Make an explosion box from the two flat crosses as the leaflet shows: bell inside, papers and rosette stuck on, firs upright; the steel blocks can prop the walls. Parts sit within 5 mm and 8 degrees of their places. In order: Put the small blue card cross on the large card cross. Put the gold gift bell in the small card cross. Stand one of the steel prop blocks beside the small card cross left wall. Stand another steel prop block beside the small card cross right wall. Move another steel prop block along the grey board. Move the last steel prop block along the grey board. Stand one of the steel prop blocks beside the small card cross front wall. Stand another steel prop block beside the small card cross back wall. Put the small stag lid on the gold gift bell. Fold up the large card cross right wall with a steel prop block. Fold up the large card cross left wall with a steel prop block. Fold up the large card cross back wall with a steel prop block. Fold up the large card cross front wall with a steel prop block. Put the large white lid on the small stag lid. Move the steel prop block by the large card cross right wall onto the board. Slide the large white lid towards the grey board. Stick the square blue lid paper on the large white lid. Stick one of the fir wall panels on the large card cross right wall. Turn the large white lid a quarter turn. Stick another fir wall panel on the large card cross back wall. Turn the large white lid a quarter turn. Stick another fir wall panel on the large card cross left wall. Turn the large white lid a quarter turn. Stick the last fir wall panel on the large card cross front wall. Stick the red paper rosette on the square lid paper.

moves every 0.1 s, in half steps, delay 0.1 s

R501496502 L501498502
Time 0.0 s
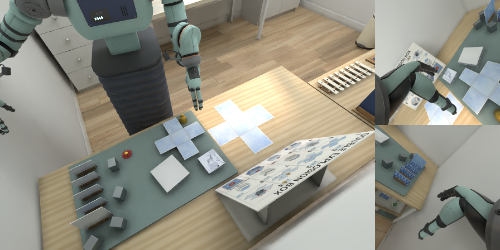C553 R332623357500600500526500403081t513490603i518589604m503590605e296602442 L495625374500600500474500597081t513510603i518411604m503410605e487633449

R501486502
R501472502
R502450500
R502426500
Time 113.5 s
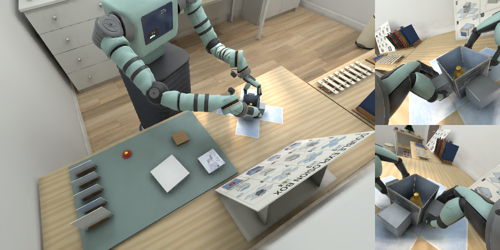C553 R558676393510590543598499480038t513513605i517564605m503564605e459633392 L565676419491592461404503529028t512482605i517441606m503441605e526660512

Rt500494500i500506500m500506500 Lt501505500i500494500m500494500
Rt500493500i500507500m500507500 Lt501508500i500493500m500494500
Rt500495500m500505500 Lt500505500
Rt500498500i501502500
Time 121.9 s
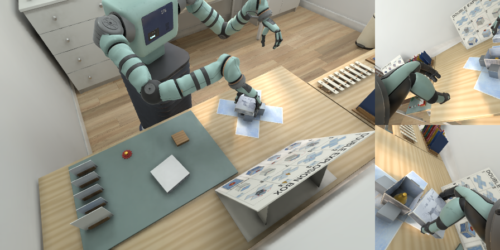C553 R552654393499600499593500463074t513498604i517584605m503584605e457623383 L587634463498596473426517565041t513487604i518433605m503434605e543649533

R544494566500480498500
R525494541500486498500
R510496517
hold
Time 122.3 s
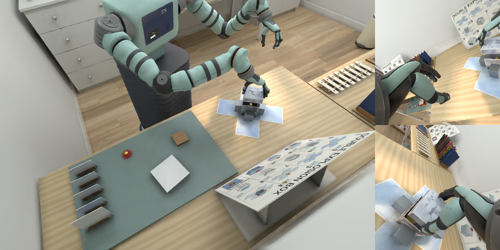C553 R561654406499600499597500475074t513498604i517584605m503584605e467621391 L587634464498596473426517565041t513487604i518433605m503434605e543649533

R496496499
hold
hold
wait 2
R495498497 L496496499
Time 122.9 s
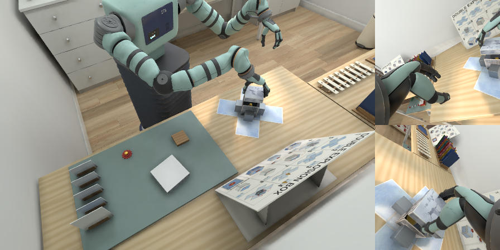C553 R562654406500600500597500475074t513498604i517584605m503584605e468621392 L587634463498596473426517565041t513487604i518433605m503434605e543649533

L495496497
hold
hold
hold
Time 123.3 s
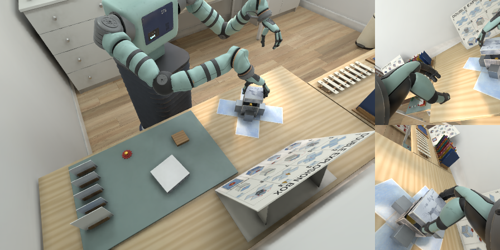C553 R561654405500600500597500475074t513498604i517584605m503584605e467621392 L587634463498596473426517565041t513487604i518433605m503434605e543649533

R500500502498498508500
R505504505499498514500
R508506508499498520500
R508508510499496522500t499510501i501493502
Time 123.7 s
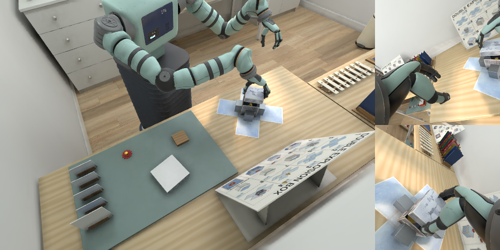C553 R562655406492600499597507476074t513498604i517584605m503584605e470619394 L587634463498596473426517565041t513487604i518433605m503434605e543649533

R503510507499498514500
R499512504
R496512499500500500500
R494512499
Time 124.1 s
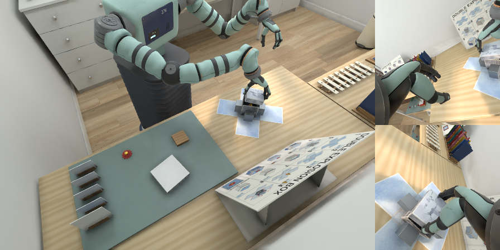C553 R563658407483599498596516477074t512498604i519584606m503584605e475616399 L587634463498596473426517565041t513487604i518433605m503434605e543649533

R491506502t502510501i499493501
R489500504
R487496501
R487496501
